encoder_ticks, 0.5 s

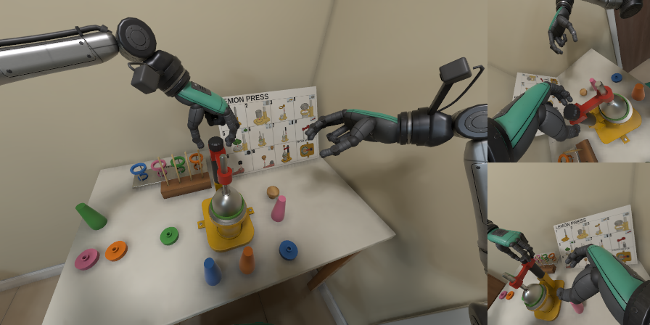R joints 18 38 17 124 85 -80 42, 452 -200 293, -6 83 -56, 100 7 -1, 53, tips 15 12 125, 23 81 125, 6 81 125, -10 40 66, -21 39 59. L joints 113 41 -94 97 118 -61 -27, 494 32 275, -1 1 -100, -18 98 1, 50, tips 15 -14 124, 24 -79 125, 6 -79 125, -10 -41 66, -21 -39 59. Torso joints 228. Base. Camera 151 -7 523, 73 -7 -68, -8 -100 1
2253,2484,2241,3458,3010,1134,2524,53,15,12,125,23,81,125,6,81,125,-10,40,66,-21,39,59,3332,2513,974,3149,3390,1353,1741,50,15,-14,124,24,-79,125,6,-79,125,-10,-41,66,-21,-39,59,228,0,0,2048

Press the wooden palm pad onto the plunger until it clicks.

2336,2529,2104,3377,2925,1146,2424,62,15,9,125,23,85,125,6,85,125,-10,40,66,-21,40,58,3386,2509,996,3116,3441,1300,1760,49,15,-15,124,24,-79,125,6,-79,125,-10,-40,65,-21,-40,59,227,0,0,2048
